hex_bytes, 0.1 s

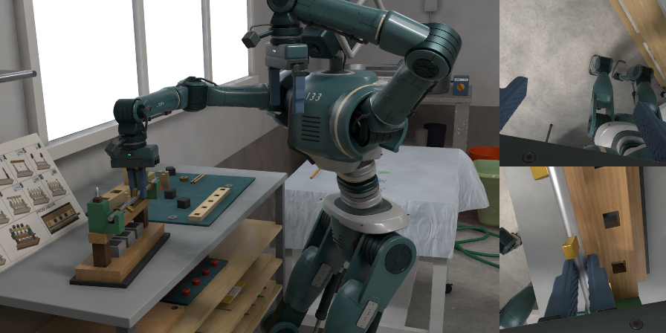R -287 448 1419, 4 100 -1, -98 4 19, 11. L 70 194 1205, 0 100 0, -34 0 94, 110. Base. Camera 613, -1 26 97, 100 2 0

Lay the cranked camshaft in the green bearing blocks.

8027FC82B800800800FFF800800800800800800000800800800
